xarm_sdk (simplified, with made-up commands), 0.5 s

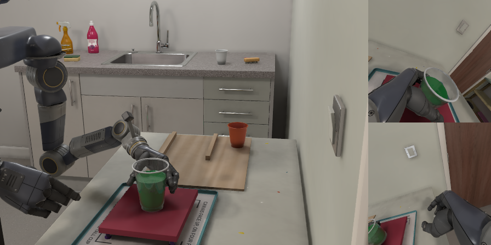R 447 -304 243, 28 74 -62, 94 -35 0, 18, tips 15 24 124, 15 70 125, 7 44 74, -10 40 66, -22 39 59. L 488 31 113, 16 -90 -41, -99 -17 0, 96, tips 15 10 124, 21 -103 125, 3 -101 126, -13 -101 122, -27 -100 105. Base. Camera 903 -991 646, -28 91 -31, 96 29 -2
right.set_servo_cartesian([446.8, -303.8, 243.2, 180.0, -51.9, 69.5])
right.set_gripper_position(158)
right.move_thumb(15.2, 24.0, 124.4)
right.move_index(15.2, 69.7, 125.4)
right.move_middle(6.5, 44.0, 73.9)
right.move_ring(-9.9, 40.3, 65.6)
right.move_little(-21.6, 39.3, 59.3)
left.set_servo_cartesian([487.9, 31.0, 113.3, -179.9, -65.9, -80.2])
left.set_gripper_position(850)
left.move_thumb(15.4, 10.0, 123.7)
left.move_index(21.2, -103.2, 125.1)
left.move_middle(3.4, -100.8, 125.6)
left.move_ring(-12.6, -101.4, 121.8)
left.move_little(-27.4, -99.9, 104.7)
base.move(0.0, 0.0, 0.0)

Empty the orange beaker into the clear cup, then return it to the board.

right.set_servo_cartesian([446.9, -303.8, 243.3, 180.0, -51.8, 69.5])
right.move_thumb(15.1, 24.1, 124.4)
right.move_index(15.0, 69.8, 125.9)
right.move_middle(6.4, 44.2, 73.6)
right.move_ring(-10.0, 40.2, 65.4)
right.move_little(-21.4, 39.3, 59.4)
left.set_servo_cartesian([487.0, 37.1, 114.6, -179.9, -65.9, -80.2])
left.set_gripper_position(838)
left.move_thumb(15.1, 8.0, 124.2)
left.move_index(21.1, -101.8, 125.1)
left.move_middle(3.5, -101.0, 125.6)
left.move_ring(-12.6, -101.7, 121.8)
left.move_little(-27.5, -100.9, 104.5)
base.move(0.0, 0.1, 0.0)
